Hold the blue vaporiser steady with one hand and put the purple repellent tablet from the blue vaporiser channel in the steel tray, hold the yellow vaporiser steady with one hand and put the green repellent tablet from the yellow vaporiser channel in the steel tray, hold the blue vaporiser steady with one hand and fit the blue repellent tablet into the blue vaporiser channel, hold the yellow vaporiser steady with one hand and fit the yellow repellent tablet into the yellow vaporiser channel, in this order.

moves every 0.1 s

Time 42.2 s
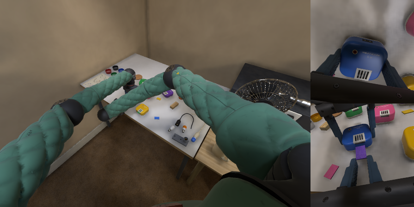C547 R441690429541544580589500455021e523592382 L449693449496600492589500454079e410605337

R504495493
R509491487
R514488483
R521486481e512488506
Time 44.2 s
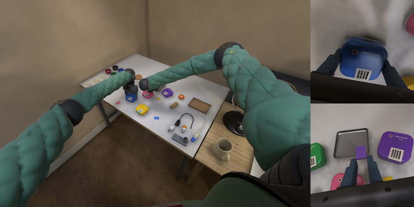C547 R500680469534569564589500454021e577570388 L449693449496600492589500454079e409605337

R501504551495499503500e476514502
R499505546496500502500e472518501
R499503540497500502500e471519501
R499502528498500502500e475518500
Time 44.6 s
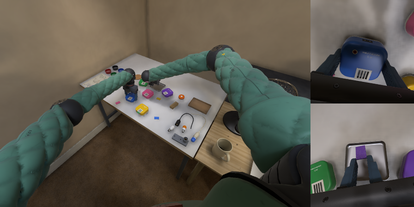C547 R501682488532574560589500454021e570573388 L449693449496600492589500454079e409605336

R499500516e479515500
R499499506
R499498501
hold
hold
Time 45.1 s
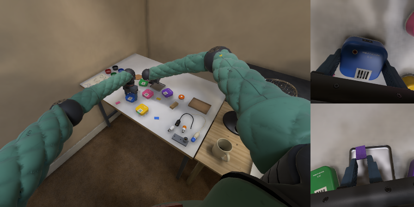C547 R500683491531574560589500454021e568575388 L449693449496600492589500454079e409605336

hold
hold
R499501499
R498505499
R497509499499499500500
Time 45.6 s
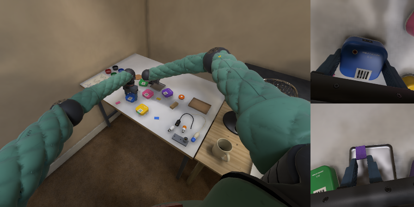C547 R500685492531574560589500454021e567576388 L449693449496600492589500454079e409605336

R497513499
R499514498
R500513498
R500508499
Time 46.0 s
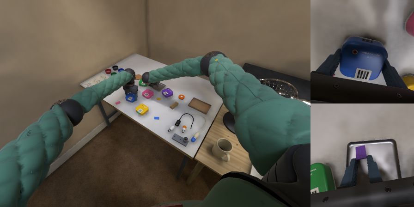C547 R499691491530575559589500455021e565580388 L449693449496600492589500454079e409605336

R500504498500500500510
R500500498
hold
hold
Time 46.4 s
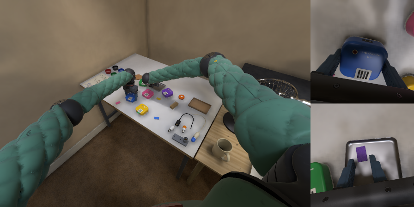C547 R499692491530575559589500455031e564581388 L449693449496600492589500454079e409605336

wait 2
R499495499 L500497498500500500522
R499490498
R499481496
R498474492499501501540 L499498498
